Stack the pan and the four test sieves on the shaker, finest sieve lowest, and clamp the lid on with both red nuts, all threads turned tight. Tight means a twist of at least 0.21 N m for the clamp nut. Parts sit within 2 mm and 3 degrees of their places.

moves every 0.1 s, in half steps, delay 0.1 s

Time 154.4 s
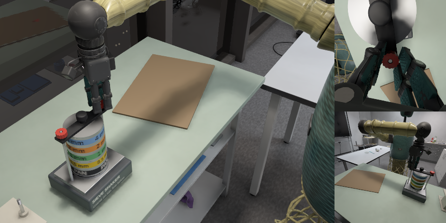C540 R453653445500600500451500587025e532596536

R500500500500500500500
hold
R500500500500512500500
R500500500500552500500
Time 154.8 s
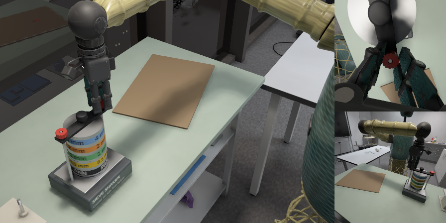C540 R453653445500600500453500588024e532596536

R500500500501590501500
R500500500501604501500
R499500501503606500500
R499500501501604499500
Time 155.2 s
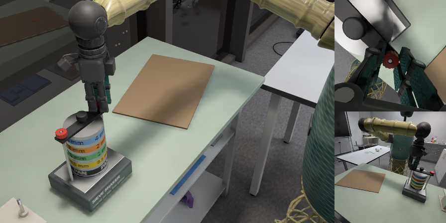C540 R453653445500600500516500599024e533593535

R500500503501606501500
R500500503501606501500e506476494
R500500503503608500500
R500500503503606500500
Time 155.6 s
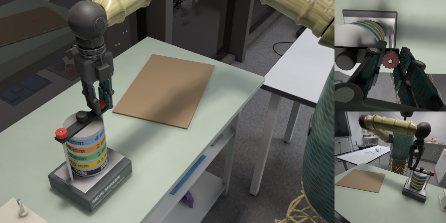C540 R453653445500600499581500558024e534587534

R500500503503606500500
R500500503503606500500
R500500503503606500500
R501500504503606500500
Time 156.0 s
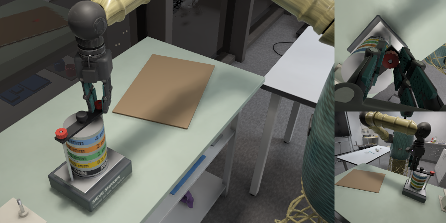C540 R453653445500600500598500482024e535580531

R501500504503606500500
R501500504503606500500
R501500504503606500500
R501500504503606500500
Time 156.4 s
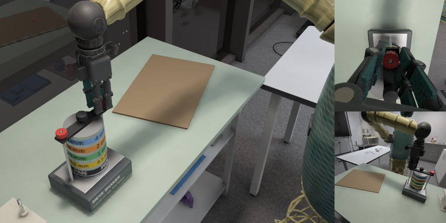C540 R453653445500600499556499417024e537573528

R501500504503606500500
R501500504503606500500
R501500504503608500500
R501500504503610500500
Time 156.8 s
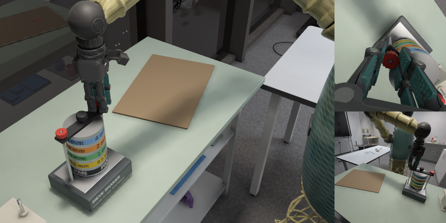C540 R453653445500600499479499402024e539564523

R501500504503612500500
R501500504503612500500
R501500504503612500500
R501500504504612499500
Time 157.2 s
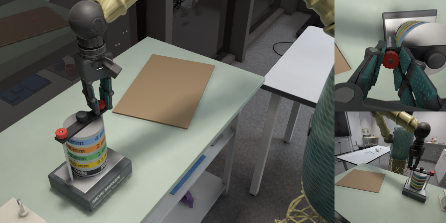C540 R453653445500600499414499450024e542555515

R500500506504612499500
R500500506503612500500
R500500506503612500500
R500500506503594500500
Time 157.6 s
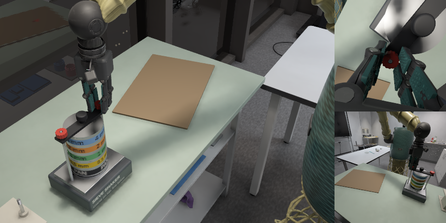C540 R453653445500600499405500531024e545545504

R500498506503550500500
R500498506503516500500
hold
hold
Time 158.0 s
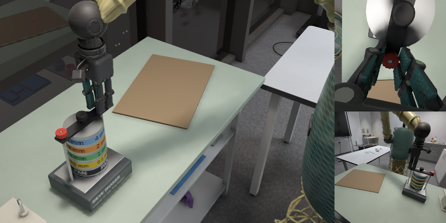C540 R453653445500600499420500561024e547540497

R500500500500500500500
hold
hold
hold
R500500503501454499511
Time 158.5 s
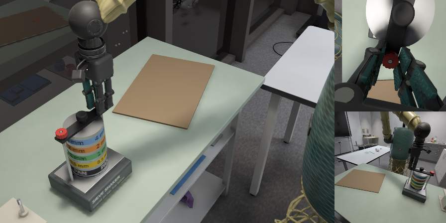C540 R453653445500600499421500561024e547540497

R500500506501408499500
R500500506500392500500
R501500501499394501500
R500498497499394499500
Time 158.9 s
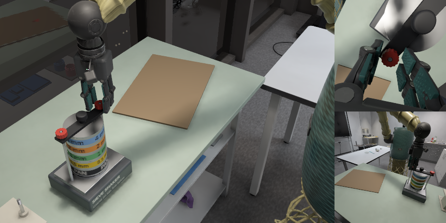C540 R453653446500600500401500511036e545546506

R500500497499394499500
R499502499500394500500
R500500500500394500500
R503500497499394499500
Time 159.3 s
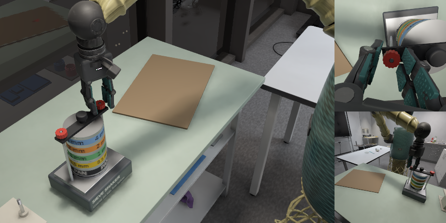C540 R453653446500600500423500436036e541556516

R500500497499394499500
R499502499499394499500e490538527
R500500500499394499500
R501500499500394500500
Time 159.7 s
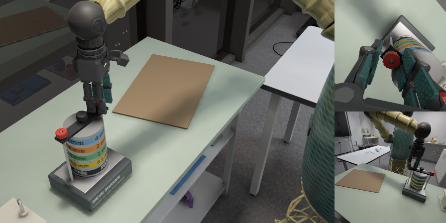C540 R453653446500600500492500400036e539566523

R501500499499394501500
R500500500499392499500
R500500500499392499500
R500502497500394500500
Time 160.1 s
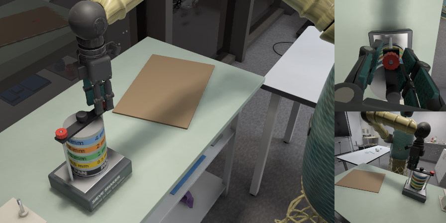C540 R453653446500600500567500425036e537574529

R500500497500394500500
R501500499499394499500
R500502500499394499500
R500500500500394500500
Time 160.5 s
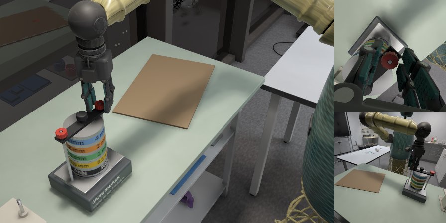C540 R453653445500600500600500496036e535582532

R501500499500394500500
R501498499500396500500
R500500500499402499500
R499500499499438499500
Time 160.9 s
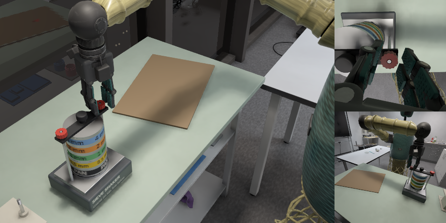C540 R453653446500600500572500569036e533588534

R501502499500476500500
R500500497
R500498500500500500478
R500500500
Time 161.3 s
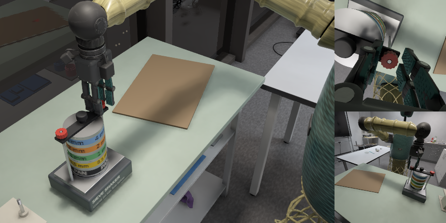C540 R453653446500600500550500587035e533591535

hold
hold
hold
hold
R501500501503544500500
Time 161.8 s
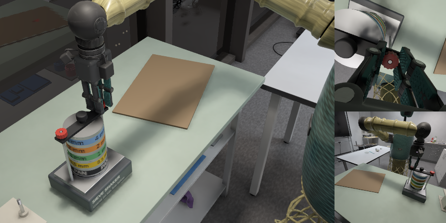C540 R453653445500600500550500587024e533591535

R501500501503588500500
R501500501503602500500
R501500501501604499500
R501500501501604499500
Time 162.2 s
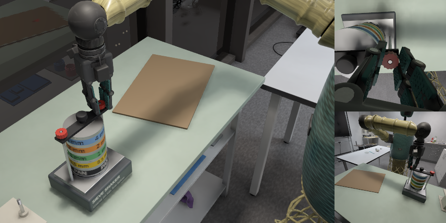C540 R453653445500600500586500552024e534586533

R501500501503604500500
R501500501503604500500
R501500501503604500500
R500500503501604499500
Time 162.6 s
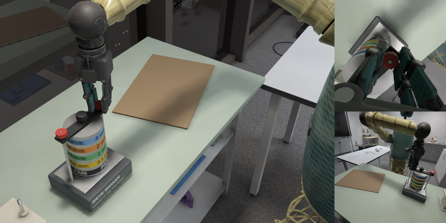C540 R453653445500600499597500476024e535579531

R500500503501604499500
R500500503503604500500
R500500503503604500500
R500500503503604500500
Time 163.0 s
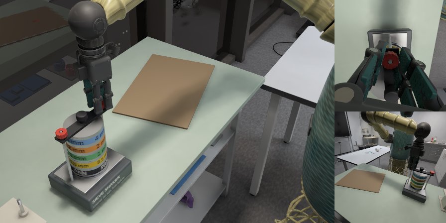C540 R453653445500600499553499415024e537572528

R500500503503604500500
R500500503503604500500
R499500504503606500500
R499500504503606500500
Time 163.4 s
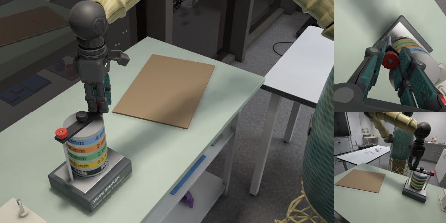C540 R453653445500600499479499402024e539564523

R499500504503606500500
R500500506503606500500
R500500506503600500500
R501500504503564500500
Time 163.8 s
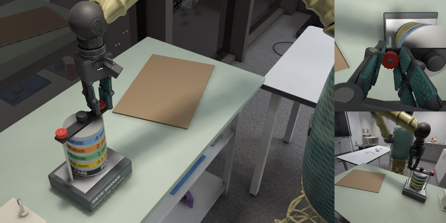C540 R453653445500600499417499445025e542555515

hold
R500500506501508499500
hold
R500500500500500500500
